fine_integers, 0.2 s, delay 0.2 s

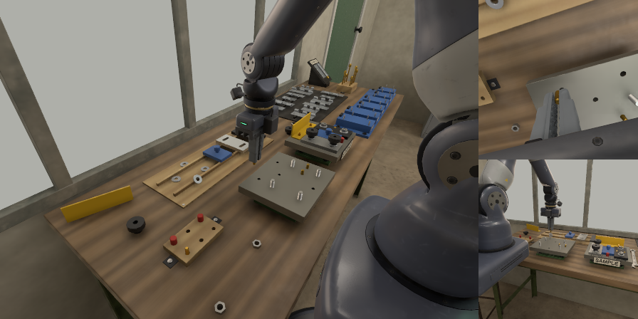R 419 -97 115, 0 1 -100, -1 -100 -1, 6. Base. Camera 157 352 438, 48 -69 -54, -81 -58 2
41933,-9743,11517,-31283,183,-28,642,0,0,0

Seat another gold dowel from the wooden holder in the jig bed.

40483,-18410,10904,-31355,186,3,0,0,-2,0
